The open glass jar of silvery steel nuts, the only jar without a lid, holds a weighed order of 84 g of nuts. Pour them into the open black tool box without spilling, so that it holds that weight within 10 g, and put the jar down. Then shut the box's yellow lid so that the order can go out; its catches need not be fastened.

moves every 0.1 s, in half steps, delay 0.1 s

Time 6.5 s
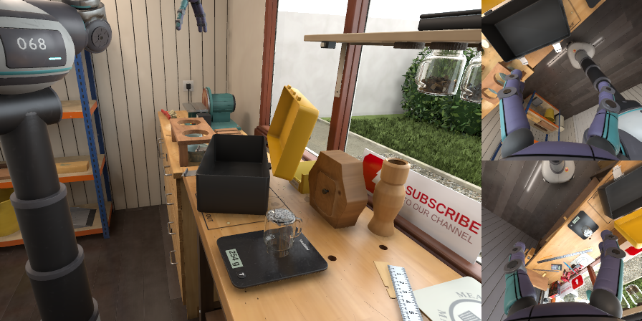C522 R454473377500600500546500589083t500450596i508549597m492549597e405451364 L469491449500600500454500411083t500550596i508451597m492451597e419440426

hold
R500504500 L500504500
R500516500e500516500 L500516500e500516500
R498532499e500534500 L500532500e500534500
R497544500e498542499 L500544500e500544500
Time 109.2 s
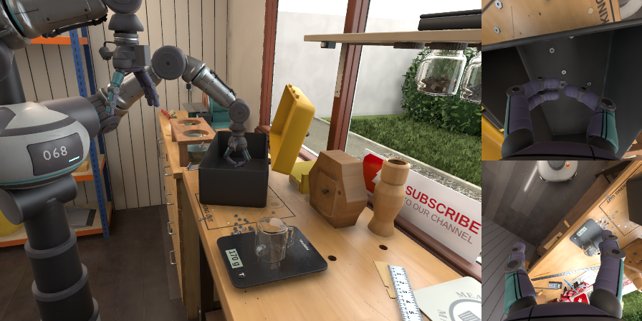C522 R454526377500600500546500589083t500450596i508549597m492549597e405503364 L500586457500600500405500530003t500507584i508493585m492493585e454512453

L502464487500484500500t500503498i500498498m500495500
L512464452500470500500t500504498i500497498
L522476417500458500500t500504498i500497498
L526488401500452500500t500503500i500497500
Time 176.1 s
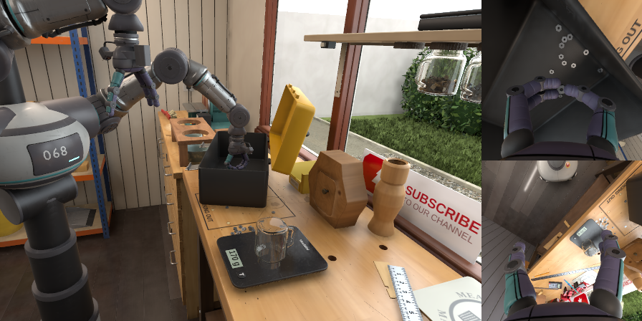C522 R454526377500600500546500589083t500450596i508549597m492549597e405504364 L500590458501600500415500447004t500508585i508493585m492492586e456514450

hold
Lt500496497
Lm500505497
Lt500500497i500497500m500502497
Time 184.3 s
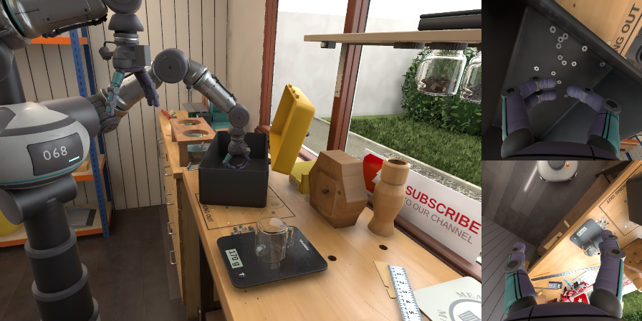C522 R454526377500600500546500589083t500450596i508549597m492549597e405504364 L500590457500600499408500461011t500511583i508489585m492489584e455514452

hold
hold
L500478500501498498500
L505458493498496496500
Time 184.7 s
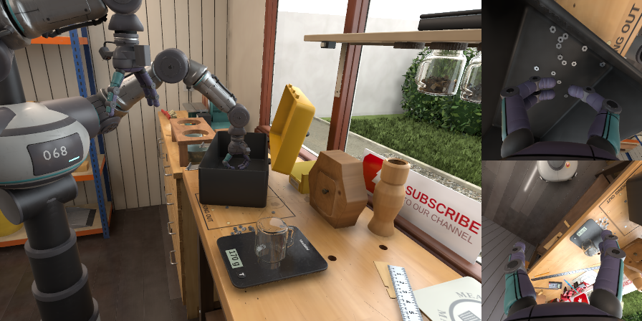C522 R454526377500600500546500589083t500450596i508549597m492549597e405504364 L500590457500600500408500461013t500512584i508489585m492488585e455514452

L520452465494492491500
L536456435492488487500
L547472416490488486500
L552490407490488486500
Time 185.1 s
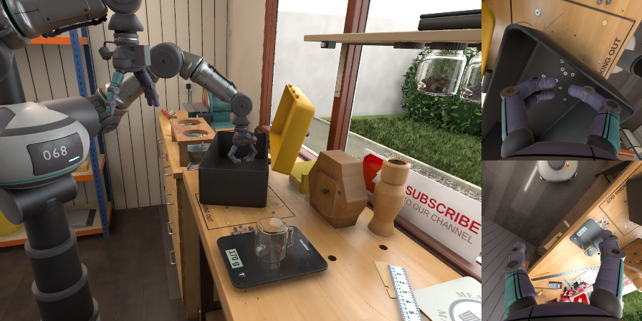C522 R454526377500600500546500589083t500450596i508549597m492549597e405503364 L506580448508600496411505455013t500513584i508489585m492488585e453510448

L553498405490488486500
L552502407490486486500
L551514411490486486500
L546534418490488486500
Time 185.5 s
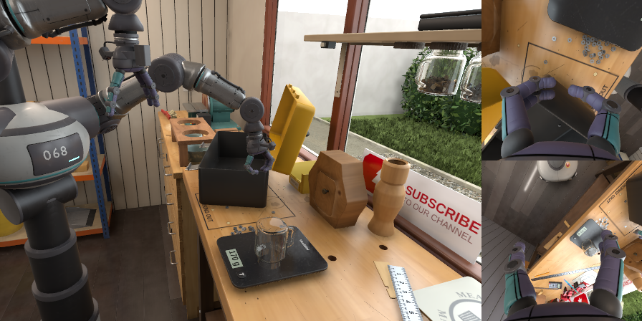C522 R454526377500600500546500589083t500450596i508549597m492549597e405503364 L517580427519598490417511446013t500513584i508489585m492488585e457517438

L533564443494492488500
L516588470496494492500
L505600489
L501600498498498496500
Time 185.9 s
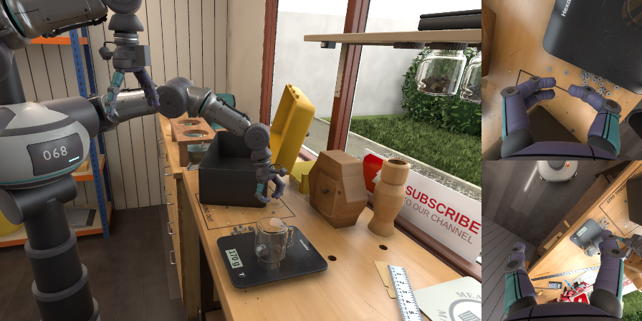C522 R454526377500600500546500589083t500450596i508549597m492549597e405503364 L523596416526596487421514440013t500513584i508489585m492488585e461531431

L500580500
L500554500
L499528502
hold
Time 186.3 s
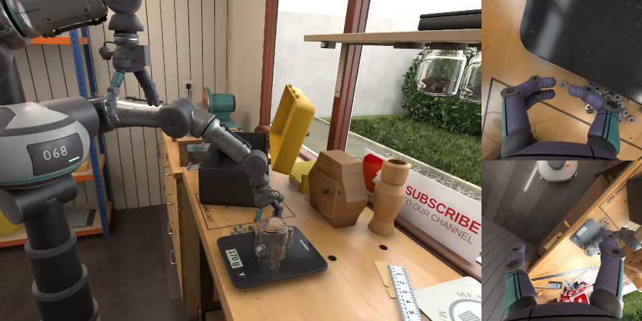C522 R454526377500600500546500589083t500450596i508549597m492549597e405503364 L524611416528595487421515440013t500513584i508489585m492488585e463544431

hold
hold
hold
L500510500500496500500
L500518500500492500500
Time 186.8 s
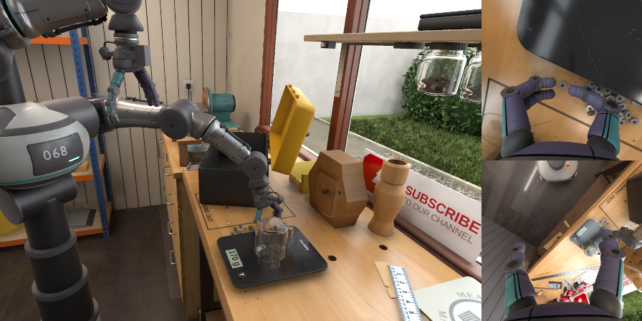C522 R454526377500600500546500589083t500450596i508549597m492549597e405504364 L523612416528595487422515440013t500513584i508489585m492488585e463544431

L500518500500494500500
L500512500
hold
hold
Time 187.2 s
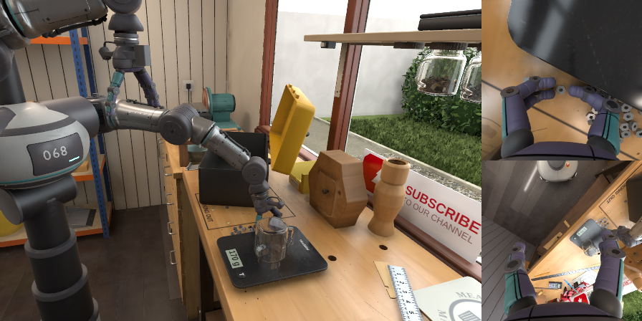C522 R454526377500600500546500589083t500450596i508549597m492549597e405503364 L523615416528595488424515437012t500512584i508489585m492488585e463548431

L499502502t500498501i500502500m500502500
Lt500495501i500505500m500505500
hold
Lt500499500i500502499m500501500
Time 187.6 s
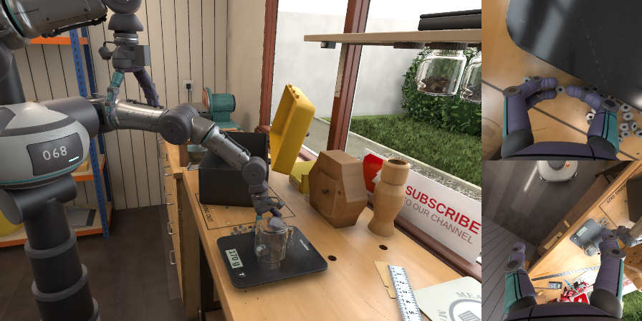C522 R454526377500600500546500589083t500450596i508549597m492549597e405503364 L523615416528595488424514437007t500509584i508491585m492491585e463548431

Lt500499499i500501498m500501499
Li500501499
hold
hold
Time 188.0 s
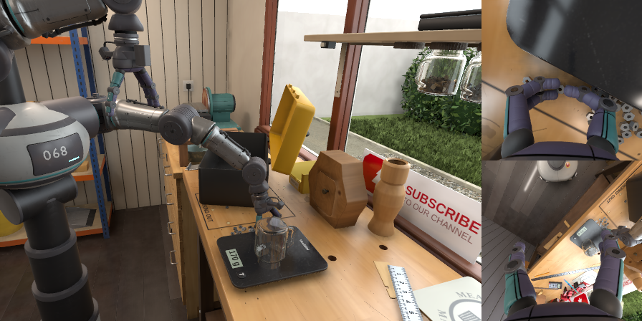C522 R454526377500600500546500589083t500450596i508549597m492549597e405504364 L523615416528595488424514437004t500508583i508493584m492492584e463548431

Lm500501500
L500496500
L500494500
L500490500m500501500
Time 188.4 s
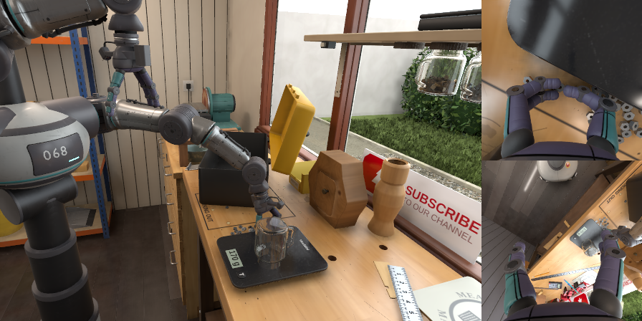C522 R454526377500600500546500589083t500450596i508549597m492549597e405504364 L523615416528595488424515437003t500507583i508494584m492493584e463548431

L496484502i500501500
L483456517503500507500t500501501i500499501m500499501
L470428532505500511500t500499500i500501500m500501500
L462416539506500512500
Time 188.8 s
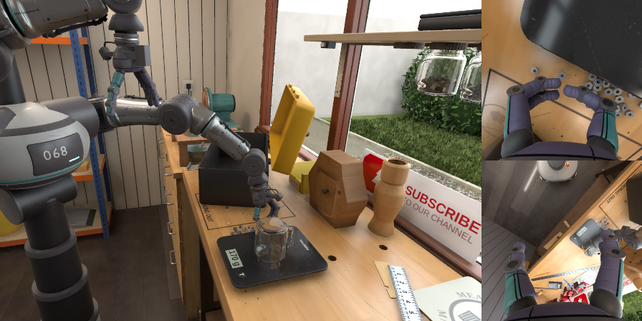C522 R454526377500600500546500589083t500450596i508549597m492549597e405504364 L522610418526596488423514437003t500507583i508494584m492493584e463541431

L461414541505502513500m500501500
L460416543505502513500t500500501i500500501m500500501
L461420548505500513500
L460434560507500515500
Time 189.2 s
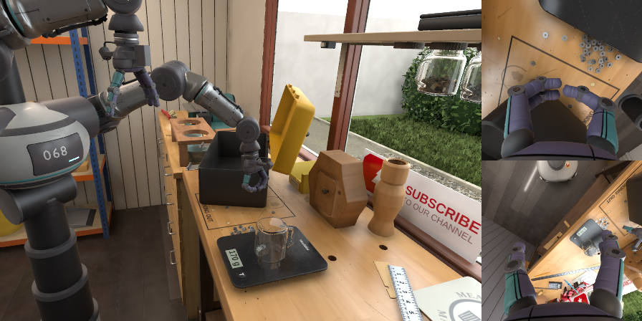C522 R454526377500600500546500589083t500450596i508549597m492549597e405504364 L512590428516598493422508438002t500507583i508494585m492494585e458521435

L461452575507502515500
L463472587507502515500
L469488581506500512500
L483496544
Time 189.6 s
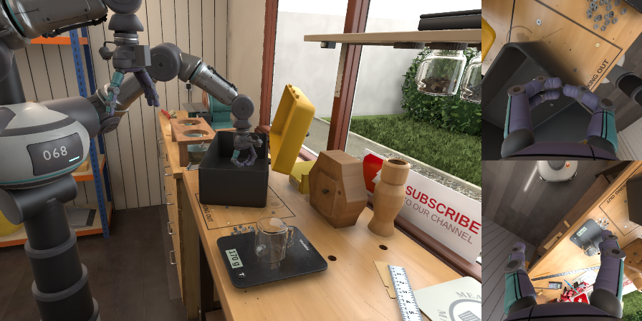C522 R454526377500600500546500589083t500450596i508549597m492549597e405504364 L504581445506600497421503439002t500507584i508494585m492493585e453511443

L495500511
hold
L501500498t500502500i500498500m500499500
L513498489497496493500t500505500i500494500m500495500
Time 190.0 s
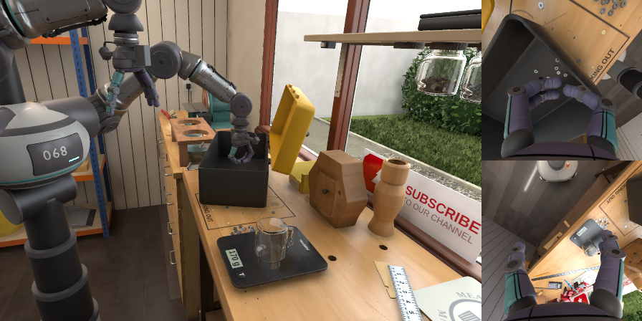C522 R454526377500600500546500589083t500450596i508549597m492549597e405504364 L503581448504600498421502439002t500507584i508494585m492493585e453510445

L526500474496490485500t500505500
L544512455495486477500
L559526444492482470500
L563540442490480469500
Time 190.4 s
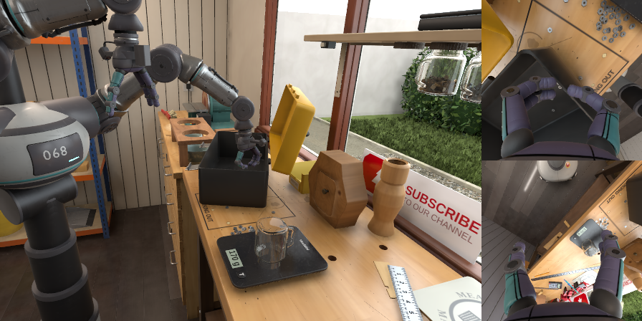C522 R454526377500600500546500589083t500450596i508549597m492549597e405503364 L510582441518598496427510433012t500512584i508489585m492489585e454512443

L559554444491482471500
L553568449493486475500
L547576455493486478500
L542578459494488481500
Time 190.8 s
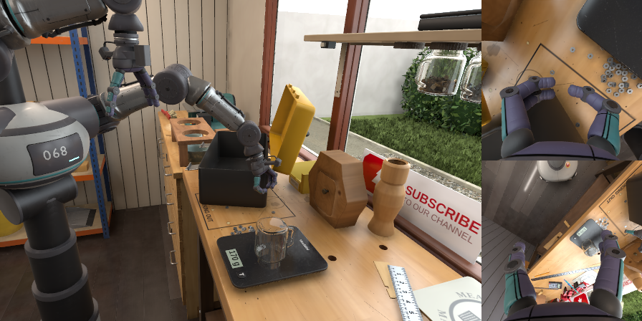C522 R454526377500600500546500589083t500450596i508549597m492549597e405503364 L523595430538592493439519423013t500512584i508488585m492489585e459524436

L538574463496490482500
L530558472496492488500
L521540481497494490500
L510520490
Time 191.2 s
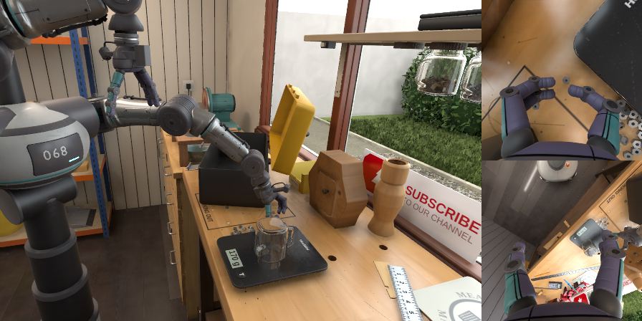C522 R454526377500600500546500589083t500450596i508549597m492549597e405504364 L531610422548587494447523418013t500512584i508488585m492489585e463542431

hold
hold
hold
hold
L507498497500506500500t500498500i500502500m500502500
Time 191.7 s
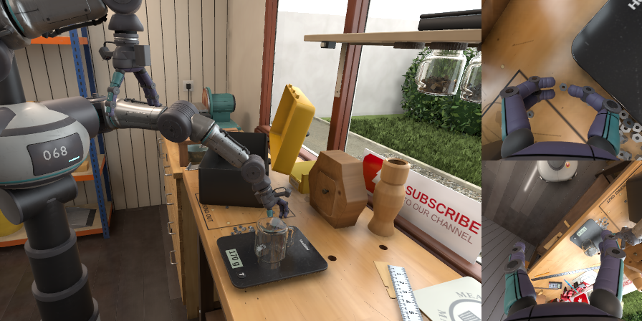C522 R454526377500600500546500589083t500450596i508549597m492549597e405503364 L532611421550587494448523418013t500512584i508488585m492489585e463546430

L513498495500512500500t500494500i500506500m500505500
L513498495500514500500m500505500
L512500496500512500500i500506499m500505500
L507510497500508500500t500497500i500506499m500505500
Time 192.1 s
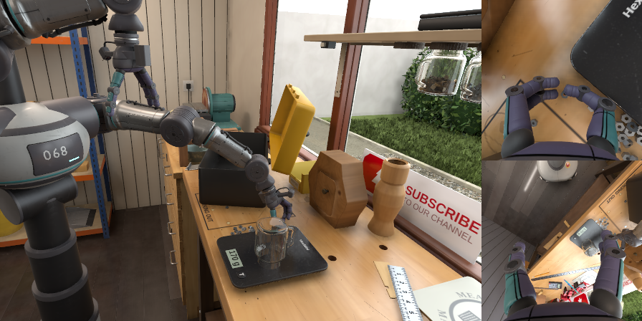C522 R454526377500600500546500589083t500450596i508549597m492549597e405504364 L534611420549587489442523422004t500507584i508493585m492493585e463549432

L501520498t500497500i500505500m500505500
L500518500t500497500m500504500
L499510502t500500499i500501499m500501499
L493504503502500504500t500499499i500502499m500502499
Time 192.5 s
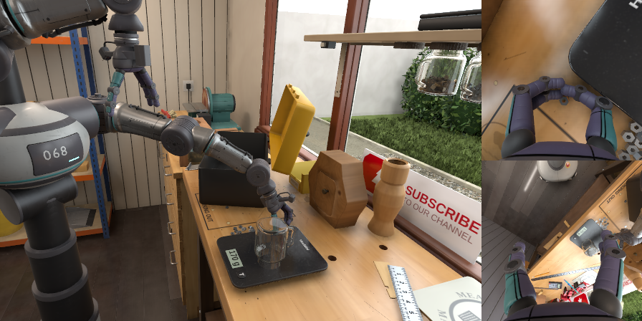C522 R454526377500600500546500589083t500450596i508549597m492549597e405504364 L535614420549587488440523424000t500504584i508498585m492497585e463556434

L485504504503500510500
L475502507504502515500t500498499
L466502510505504521500
L462502512505504523500
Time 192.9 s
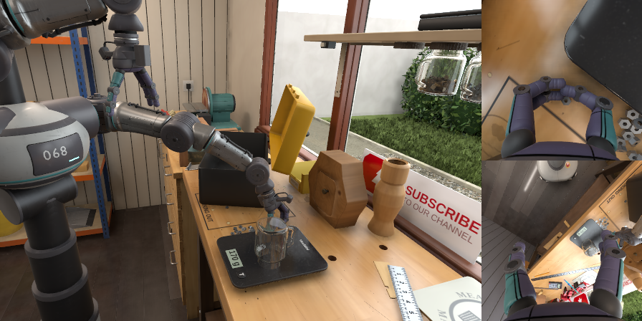C522 R454526377500600500546500589083t500450596i508549597m492549597e405503364 L531615421541591490437520425000t500504584i508498585m492498584e463553433

L462502512505502523500
L463500511507502522500
L463500511507502522500
L463500511505504523500
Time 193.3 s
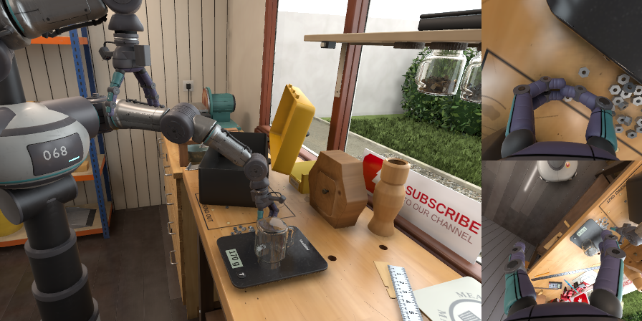C522 R454526377500600500546500589083t500450596i508549597m492549597e405504364 L523615424525597494433512427000t500504583i508498585m492498584e464547433

L463500511505504523500
L465500512507502522500
L465500512507502522500
L473500507504502518500
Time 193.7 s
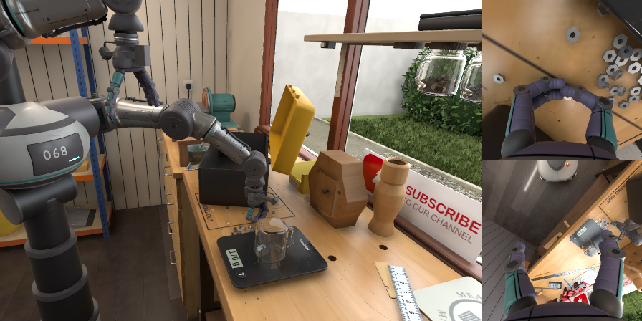C522 R454526377500600500546500589083t500450596i508549597m492549597e405504364 L515615426508600498430504429000t500504583i508498585m492498584e464545432

L482498504504502512500
L490492503t500501500i500498500m500498500
L499484502t500505500i500494500m500494500
L497484500t500508500i500490500m500491500
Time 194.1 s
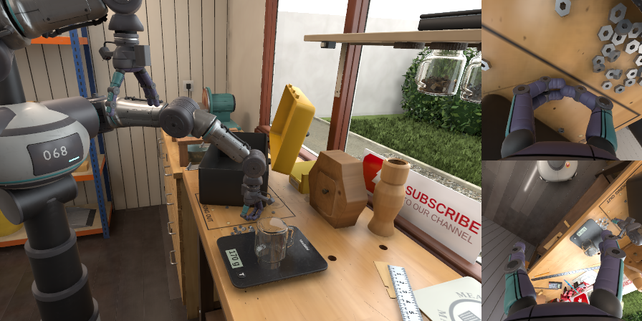C522 R454526377500600500546500589083t500450596i508549597m492549597e405504364 L511614427500600500429500430000t500505584i508498585m492497584e463543432

L493488503m500492500
L490490503
L490490503
L493494503
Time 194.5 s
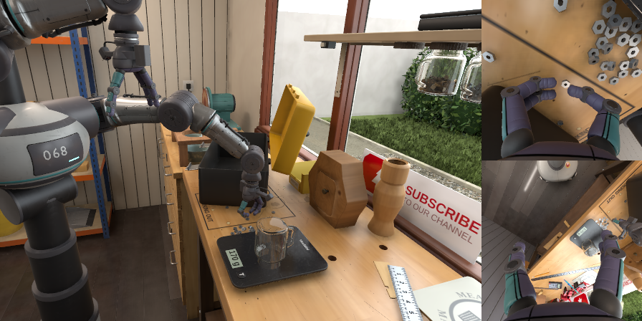C522 R454526377500600500546500589083t500450596i508549597m492549597e405504364 L510612428500600500429500430012t500512583i508489585m492489584e463540432

hold
hold
hold
L498502499500490500500
L498502496500480500500
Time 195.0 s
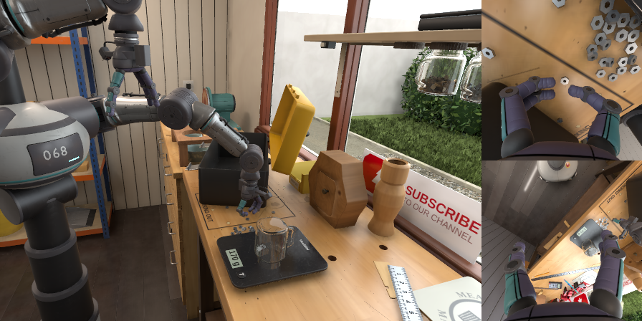C522 R454526377500600500546500589083t500450596i508549597m492549597e405504364 L509611428500600500430500429013t500512584i508488585m492489584e463538432

L498502496500478500500
L498502496500480500500
L500500497500488500500
hold
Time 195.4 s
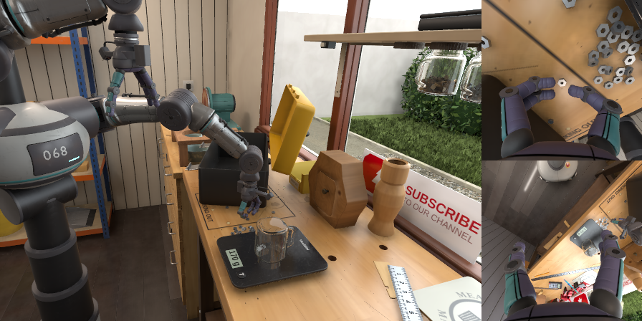C522 R454526377500600500546500589083t500450596i508549597m492549597e405504364 L509612427500600500441500419013t500512584i508488585m492489584e462538431

L500498500500498500500
hold
hold
L500510500500470500500
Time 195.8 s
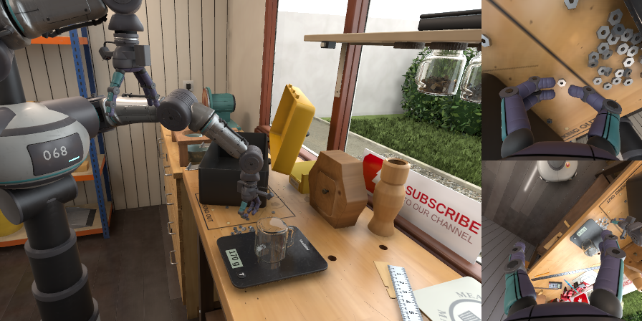C522 R454526377500600500546500589083t500450596i508549597m492549597e405504364 L509612427500600500442500418013t500512584i508488585m492489584e462539431

L499520502500444500500
L499518502500458500500
L500512500t500498500i500502500m500501500
Lt500495500i500505500m500505500
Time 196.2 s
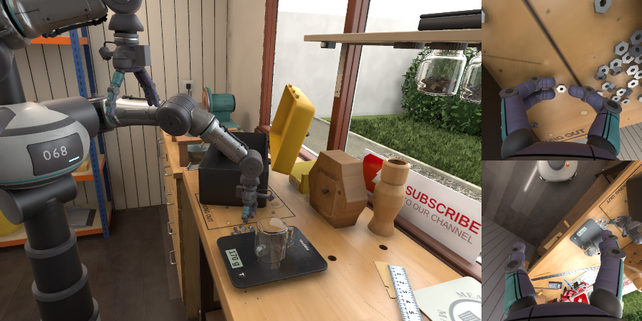C522 R454526377500600500546500589083t500450596i508549597m492549597e405504364 L509615427500600500467500406013t500512584i508488585m492489584e463541430

L500500500500500500500
Lt500499500i500501500m500501500
L499500502t500499499i500501499m500501499
hold
